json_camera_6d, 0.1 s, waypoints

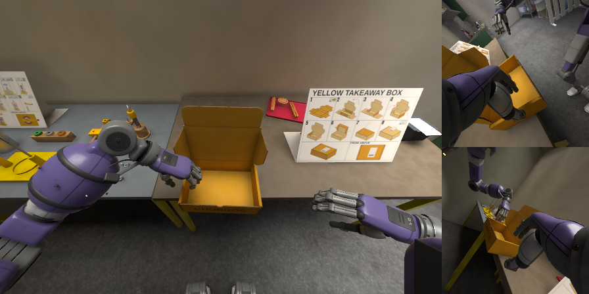R 264 171 367, -52 30 80, -71 -68 -20, 62, tips 15 8 124, 21 85 125, 4 86 125, -12 86 122. L -117 117 459, 1 63 77, -100 -3 3, 48, tips 15 -13 125, 21 -74 125, 4 -79 125, -12 -77 122. Base. Head -1 50. Camera 1319, 0 -65 -76
{"right": {"position": [0.264, 0.171, 0.367], "rotation": [-0.484, 0.673, -0.560, -0.706, -0.678, -0.205], "gripper": 0.062, "thumb": [0.015, 0.008, 0.124], "index": [0.021, 0.085, 0.125], "middle": [0.004, 0.086, 0.125], "ring": [-0.012, 0.086, 0.122]}, "left": {"position": [-0.117, 0.117, 0.459], "rotation": [-0.043, 0.773, -0.633, -0.999, -0.029, 0.033], "gripper": 0.048, "thumb": [0.015, -0.013, 0.125], "index": [0.021, -0.074, 0.125], "middle": [0.004, -0.079, 0.125], "ring": [-0.012, -0.077, 0.122]}, "base": [0.000, 0.000, 0.000], "head": [-0.013, 0.870]}

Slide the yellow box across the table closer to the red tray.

{"right": {"position": [0.267, 0.173, 0.365], "rotation": [-0.484, 0.670, -0.563, -0.697, -0.684, -0.214], "gripper": 0.063, "thumb": [0.015, 0.009, 0.124], "index": [0.021, 0.086, 0.126], "middle": [0.004, 0.086, 0.126], "ring": [-0.012, 0.086, 0.122]}, "left": {"position": [-0.125, 0.137, 0.474], "rotation": [-0.064, 0.767, -0.638, -0.998, -0.047, 0.044], "gripper": 0.040, "thumb": [0.015, -0.017, 0.125], "index": [0.021, -0.069, 0.125], "middle": [0.004, -0.074, 0.125], "ring": [-0.012, -0.072, 0.122]}, "base": [0.000, -0.001, 0.001], "head": [-0.014, 0.869]}
